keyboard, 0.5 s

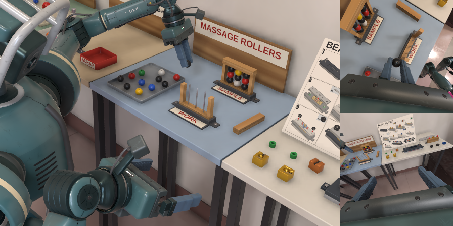R 22 547 619, 65 42 63, 69 0 -72, 110. L 81 676 1329, 33 92 -19, -49 0 -87, 22. Base. Camera 820, 2 55 84, 100 -4 0

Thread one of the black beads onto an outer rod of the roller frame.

L> d50 f7 s81 e12 x22
